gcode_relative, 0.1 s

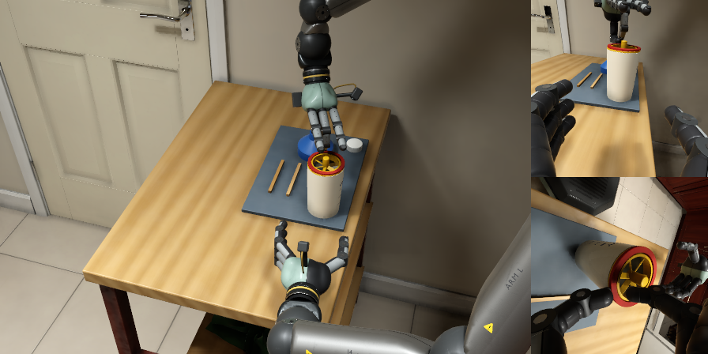R 502 -170 154, -27 55 -79, -33 72 61, 12, tips 0 -16 128, 23 98 133, 0 14 131, -23 99 133. L 467 53 106, 14 -99 -9, -99 -14 1, 103, tips 0 61 144, 23 -59 147, 0 -59 147, -23 -59 147. Base. Camera 280 896 1019, 24 -72 -66, -95 -31 -1

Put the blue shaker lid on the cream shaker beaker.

T1 G91 G1 X0.3 Y-0.7 Z7.5 A0.0 B0.0 C0.0 S11.8
T1 M100 (index) 0.0 1.5 -1.2
T2 G91 G1 X0.0 Y0.0 Z0.0 A0.0 B0.0 C0.0 S102.1
